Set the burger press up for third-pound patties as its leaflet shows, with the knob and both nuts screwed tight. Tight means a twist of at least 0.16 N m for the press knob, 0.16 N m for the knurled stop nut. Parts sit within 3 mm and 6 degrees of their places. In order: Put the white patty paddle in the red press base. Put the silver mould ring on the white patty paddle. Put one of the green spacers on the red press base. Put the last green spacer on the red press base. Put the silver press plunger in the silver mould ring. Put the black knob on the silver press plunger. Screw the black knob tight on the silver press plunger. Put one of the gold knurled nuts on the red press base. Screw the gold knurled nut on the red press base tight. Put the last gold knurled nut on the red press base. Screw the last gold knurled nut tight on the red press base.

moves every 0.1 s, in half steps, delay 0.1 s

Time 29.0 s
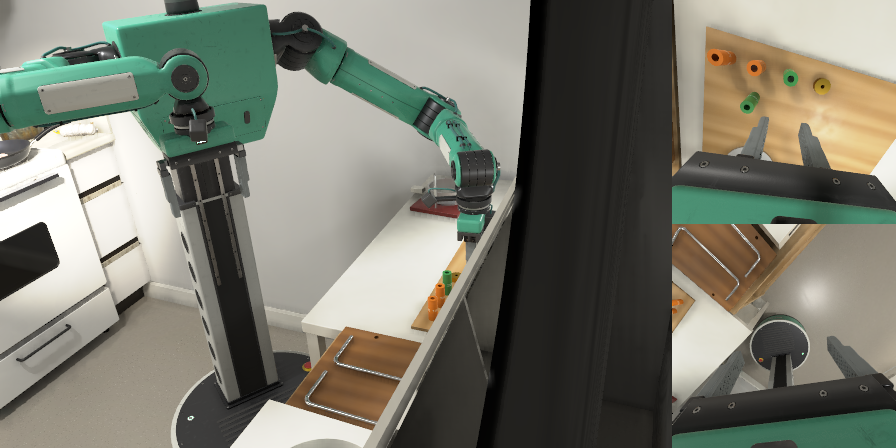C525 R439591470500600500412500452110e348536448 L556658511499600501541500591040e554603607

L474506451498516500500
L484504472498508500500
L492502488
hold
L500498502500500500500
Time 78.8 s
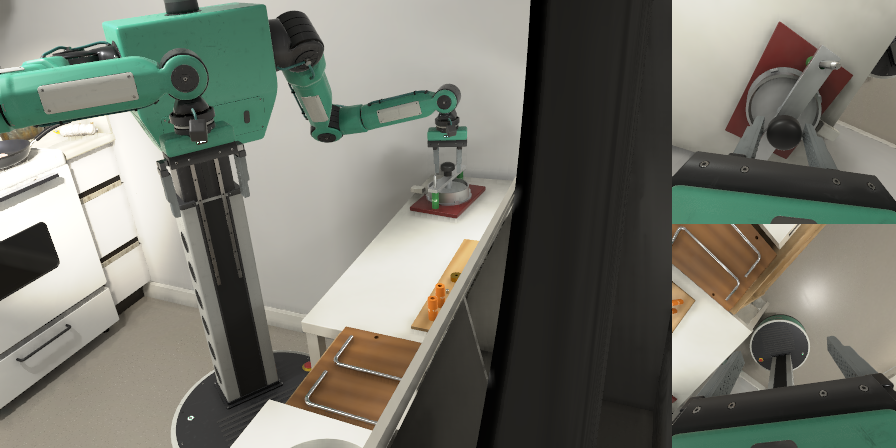C525 R439591470500600500412500452110e348536448 L568657647500600499401500511051e481618676

L498498502500382498500e501502496
L498498500500382500500e502506492
L498498500500384500500e502500500
L498498502500382498500e502498502
L498498502500382498500e500502498
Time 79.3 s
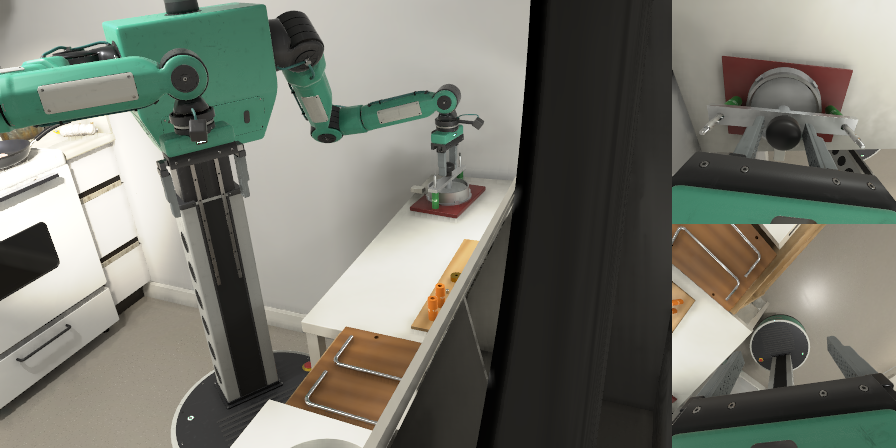C525 R439591470500600500412500452110e348536448 L568657647500600500446500416051e481619676

L498498502500382500500e501506494
L498498502500382500500e502502498
L498498502500382498500e502498502
L498498500500382498500e500498500
L498498500500380500500e500502498
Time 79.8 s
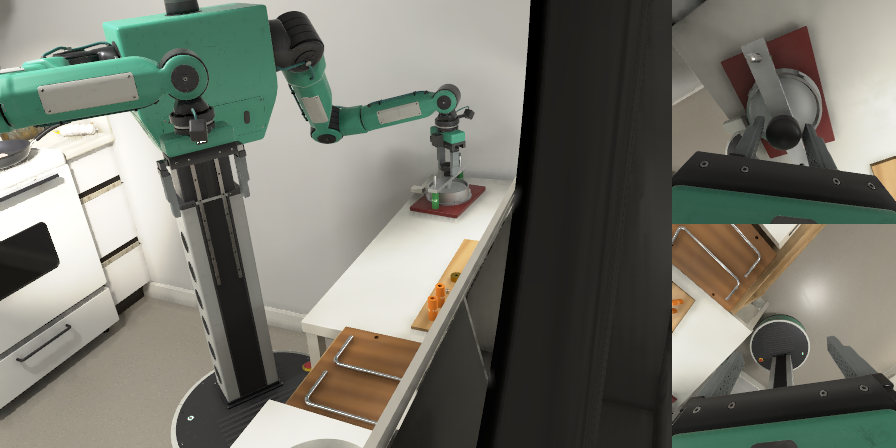C525 R439591470500600500412500452110e348536448 L568657647500600500552500415051e481619676

L498500502500380500500e502498500
L498498502500382498500e502498502
L498498502500392498500e499504496
L498498502500432500500e501506496
L498498502500476500500
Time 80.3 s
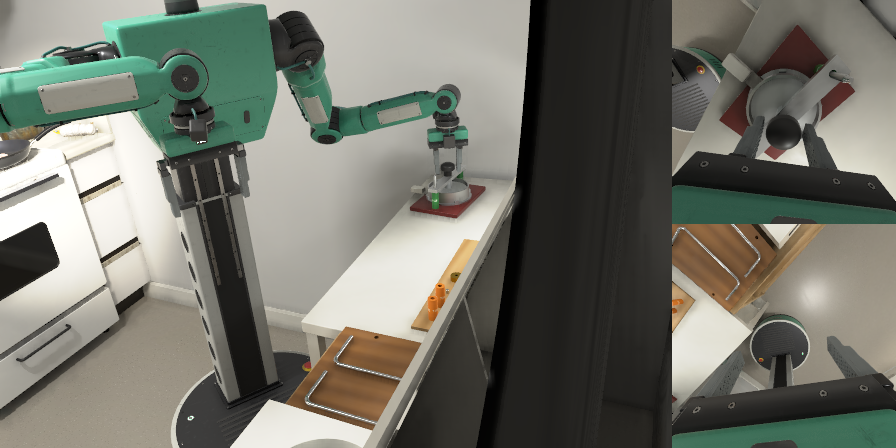C525 R439591471500600500412500452110e348536448 L568657647500600500600500503051e481619675

hold
hold
L498498500500500500460
L498498500500500500460
L498498502500500500460
L498498502500500500490
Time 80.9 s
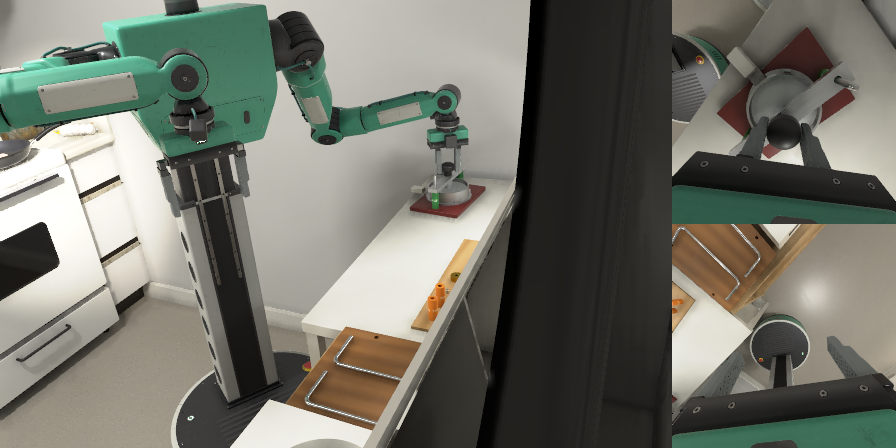C525 R439591470500600500412500452110e348536448 L568657647500600500600500508040e481620675

L498498502500508500490
L498498502500550500490
L498498502500594500500
L498498502498614500500e514430558
L498498502498618500500
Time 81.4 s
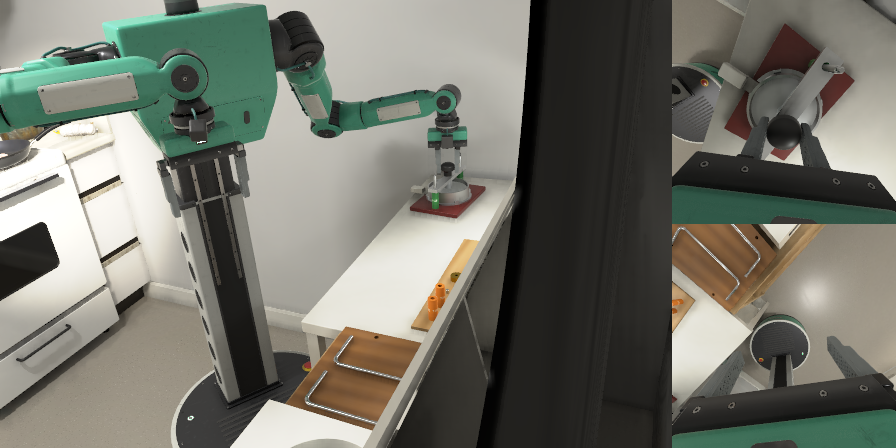C525 R439591470500600500412500452110e348536448 L568657647500600500598500482040e482614680

L498498502500620502500
L498498502500620502500e515462526
L498498502500618502500e505492505
L498498500500620500500e501504496
L498498500500618500500e501504496
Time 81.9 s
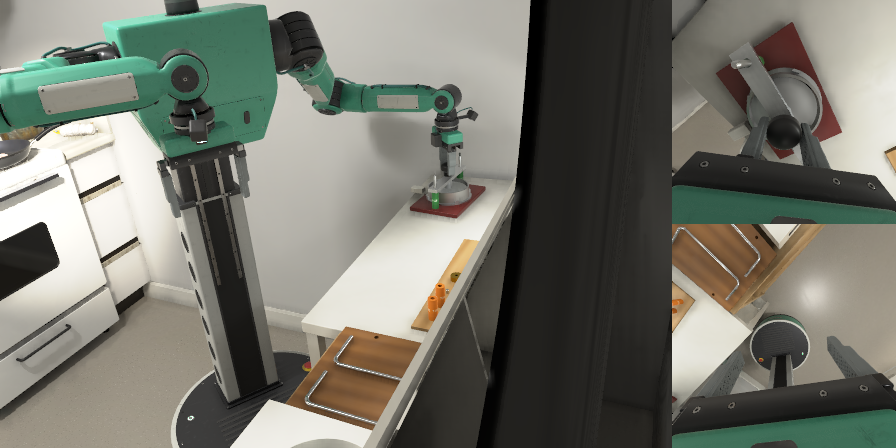C525 R439591470500600500412500452110e348537448 L568657647500600500516500401040e485601690

L498498502500618502500e504498501
L498498502500618502500e503496503
L498498500500620500500e500502498
L498498500498620500500e502500500
L498498502500618502500e502500500
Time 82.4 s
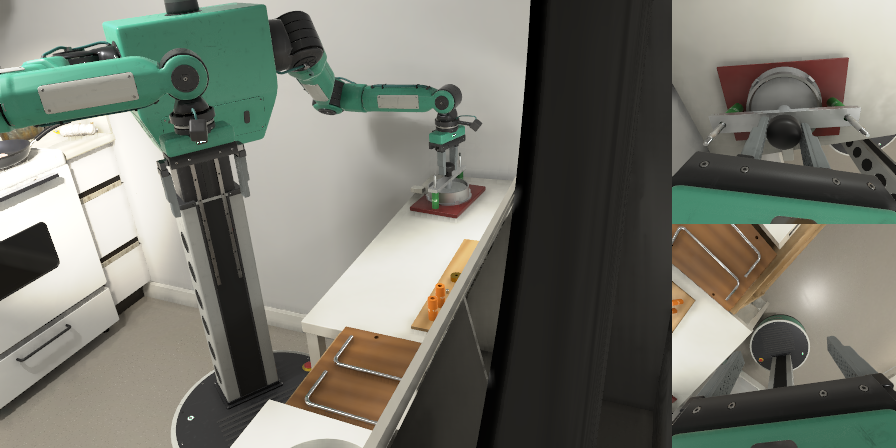C525 R439591470500600500412500452110e348536448 L568657647500600500418500443040e485601690

L498498502500620502500e502502498
L498498500500618500500e500502498
L496498501500620500500e500500500
L496498501500618502500e500502498
L498498502500618502500e503496503
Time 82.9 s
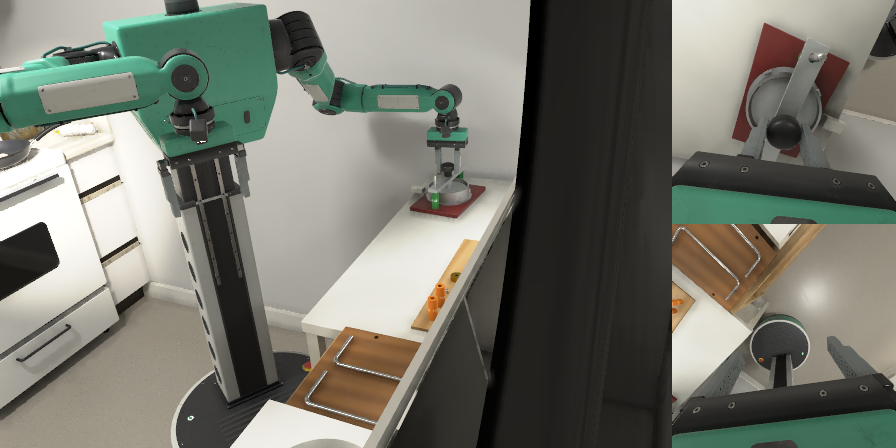C525 R439591470500600500412500452110e348536448 L568657647500600500413500549040e485601690

L498498502500620500500e503492505
L498498502500620500500e509472516
L496498501500612500514
L498498502500570500511
L498498502500524500500
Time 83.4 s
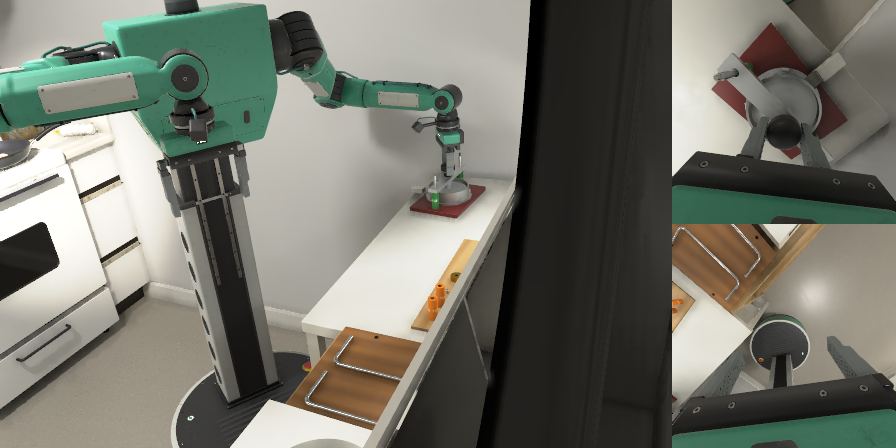C525 R439591471500600500412500452110e348536448 L568657647500600500504500600051e487595693

hold
L498498500500492500500
L498498500500450498500
L498498502500404498500e482556470
L498498502500384498500
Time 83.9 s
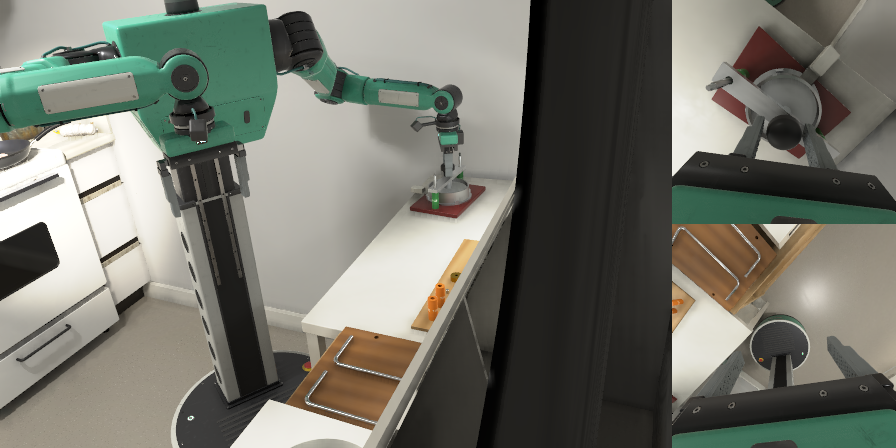C525 R439591470500600500412500452110e348536448 L568657647500600500500500600051e487595693

L498498500502382500500e483570455
L498498500502382500500
L498498502500384500500e487568444
L498498502500384498500e490554451
L498498500502380498500e496532471
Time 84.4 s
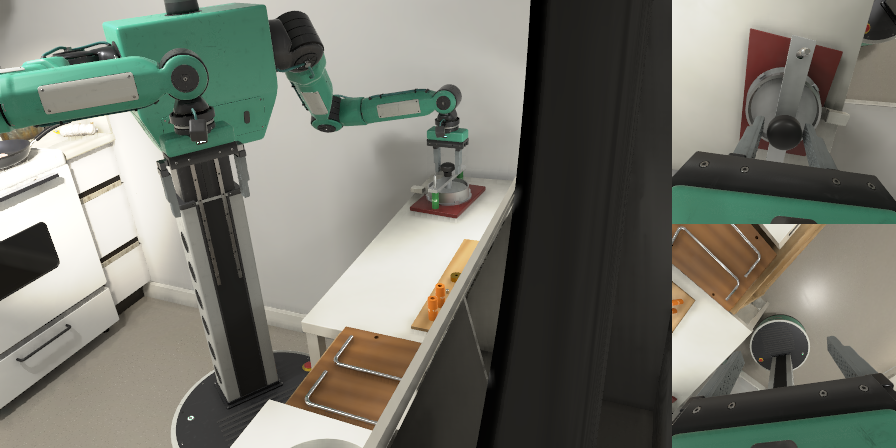C525 R439591470500600500412500452110e348536448 L568657647499600499410500544051e482614680

L498498502502380500500e501512486
L498498502500382500500e502506492
L498500502500382498500e502500500
L498500502500382498500e502498502
L498498500500382500500e502500498
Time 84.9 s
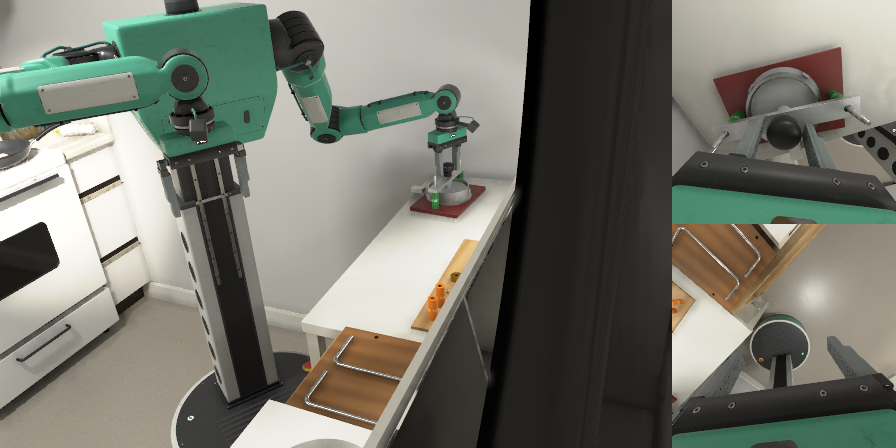C525 R439591471500600500412500452110e348536448 L568657647500600500415500447051e481619676

L498498500500380500500e503502497
L498498502500382500500e502502498
L498498502500382498500e502498502
L498498502500382498500e502498502
L498498502500382500500e503502497
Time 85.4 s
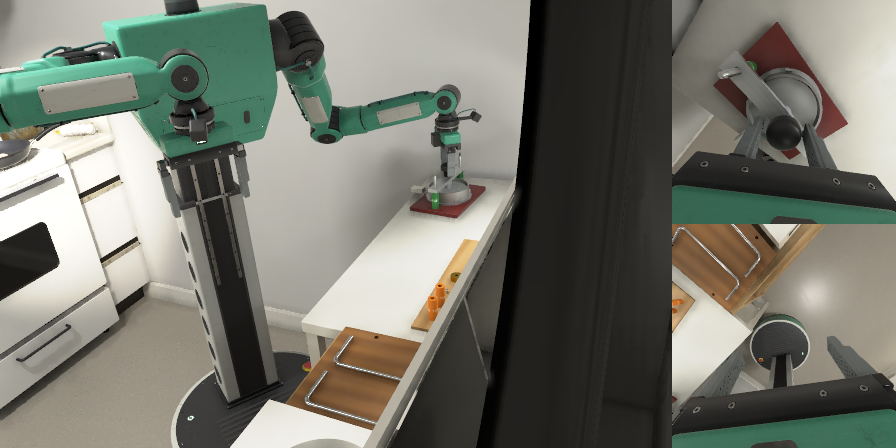C525 R439591470500600500412500452110e348536448 L568657647500600500522500402051e481619676

L498498500500382500500e502500500
L498498500500382498500e502498500
L498498502500382498500e500502498
L498498502500388498500e501512488
L498498502500432500500
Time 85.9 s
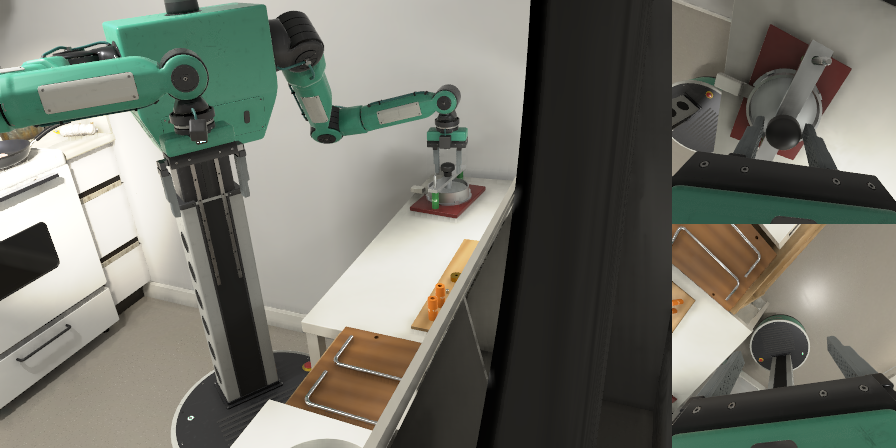C525 R439591470500600500412500452110e348536448 L568657647500600500597500477051e481619675

L498498500500476500500
hold
L498498502
L498498502500500500460
L498498502500500500460
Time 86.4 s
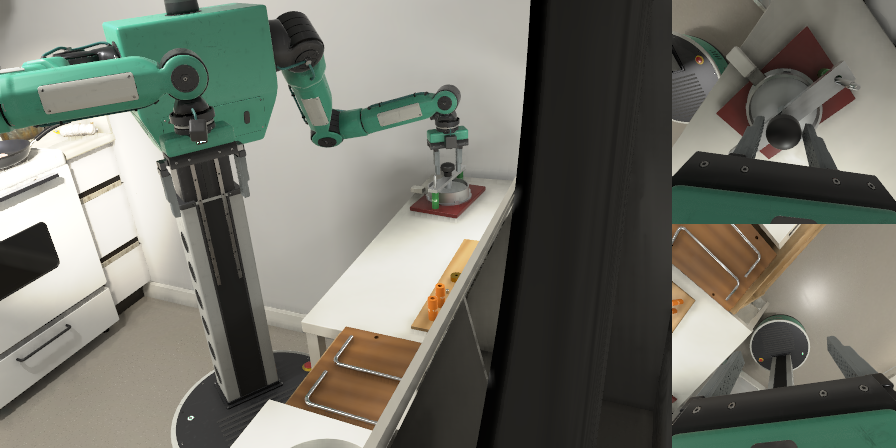C525 R439591470500600500412500452110e348536448 L568657647500600500600500508051e481621673

L498498502500500500460
L498498502500500500490
L498498502500508500490
L498498502500550500490
L498498502500596500500e511442555
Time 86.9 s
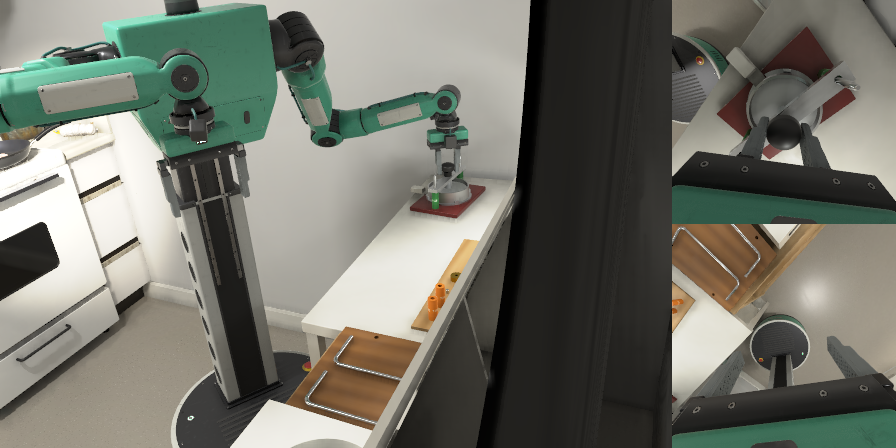C525 R439591470500600500412500452110e348536448 L568657647500600500600500506040e481621674

L498498502498616500500
L498498502498618502500
L498498502500618502500
L498498502500620502500e516454530
L498498502500620500500e507478514
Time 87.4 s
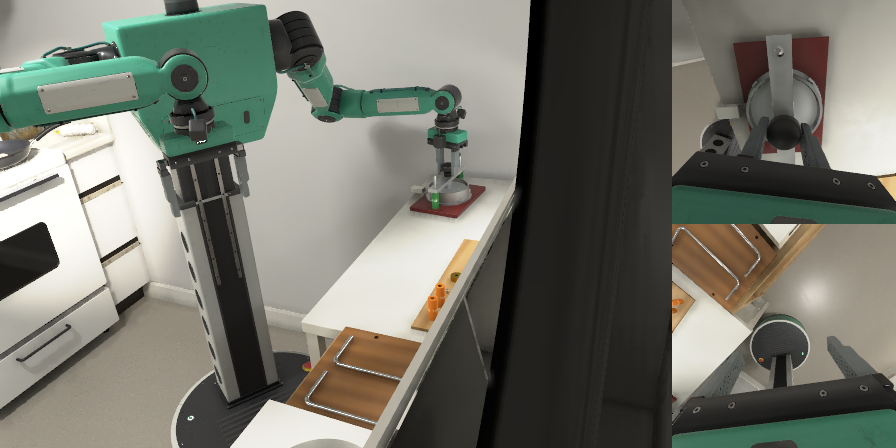C525 R439591471501600500412500452110e348536448 L568657647500600500558500418040e484604688

L498498502500618500500e503492503
L498498502500618502500e502500498
L498498502500618502500e502502498
L498498502500620500500e502502500
L498498500500620500500e500504498
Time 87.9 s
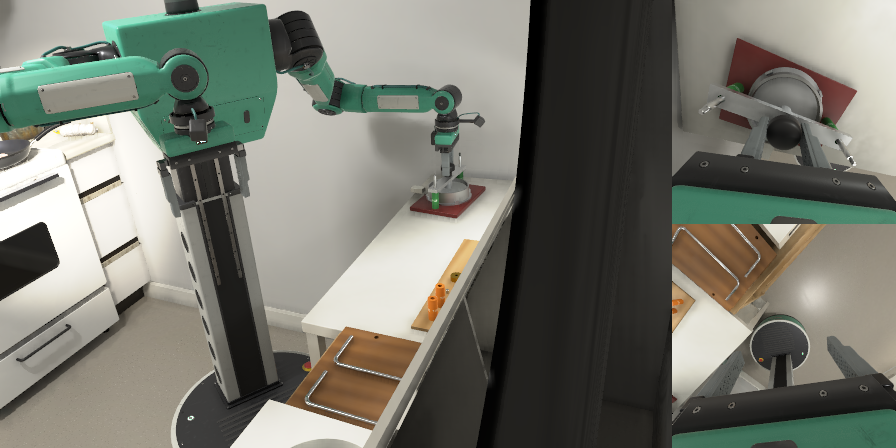C525 R439591470500600500412500452110e348536448 L568657647500600500451500413040e485601690

L498498502500618502500e504496501
L498498502500618502500e505494503
L498498502500618502500e500502500
L496498501500618502500e499508496
L496498501498618500500e500498500
